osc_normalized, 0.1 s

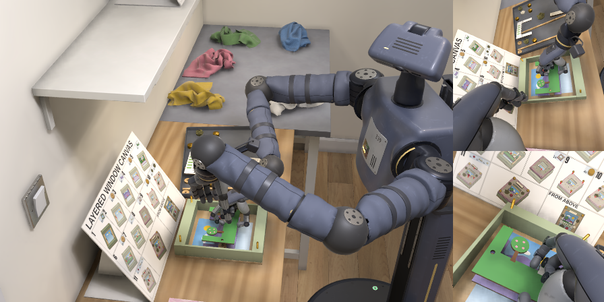R 515 -17 47, 10 26 -96, 96 -27 3, 22, tips 16 21 107, 17 71 108, 6 45 63, -11 43 56, -22 42 51. L 561 187 311, -17 20 -97, -19 95 23, 96, tips 15 12 123, 21 -106 124, 4 -106 125, -13 -107 122, -28 -104 102. Base. Camera 653 1139 1165, -9 -81 -59, -99 13 -2

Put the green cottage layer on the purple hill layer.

[0.000, 0.001, -0.018, 0.000, 0.000, 0.000, 0.86, 0.000, 0.000, 0.000, 0.000, 0.000, 0.000, 0.000, 0.000, 0.000, 0.000, 0.000, 0.000, 0.000, 0.000, 0.000, 0.000, 0.000, 0.000, 0.000, 0.000, 0.000, -1.00, 0.000, 0.000, 0.000, 0.000, 0.000, 0.000, 0.000, 0.000, 0.000, 0.000, 0.000, 0.000, 0.000, 0.000, 0.000, 0.000, 0.000, 0.000]
